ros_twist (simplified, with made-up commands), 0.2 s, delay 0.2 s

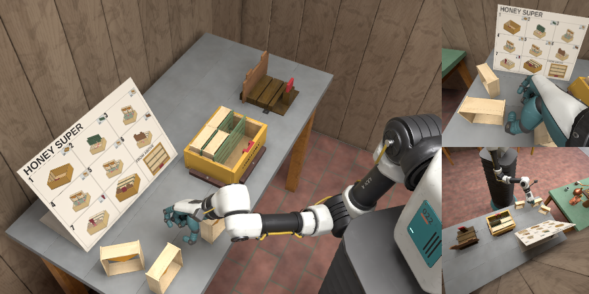R 510 -301 123, 42 26 -87, 54 -84 1, 28, tips 16 17 107, 16 77 108, 7 43 74, -10 40 66, -21 39 60. Base. Camera 529 291 1163, -15 -63 -76, -97 23 0

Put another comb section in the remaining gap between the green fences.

twist: {linear: {x: 0.004, y: -0.009, z: -0.005}, angular: {x: 0.00, y: 0.00, z: 0.00}}
gripper: {position: 0.029}
thumb: {thumb_x: 0.000, thumb_y: 0.000, thumb_z: 0.000}
index: {index_x: 0.000, index_y: 0.000, index_z: 0.000}
middle: {middle_x: 0.000, middle_y: 0.000, middle_z: 0.000}
ring: {ring_x: 0.000, ring_y: 0.000, ring_z: 0.000}
little: {little_x: 0.000, little_y: 0.000, little_z: 0.000}
cmd_vel: {linear: {x: -0.001, y: -0.002}, angular: {z: -0.01}}
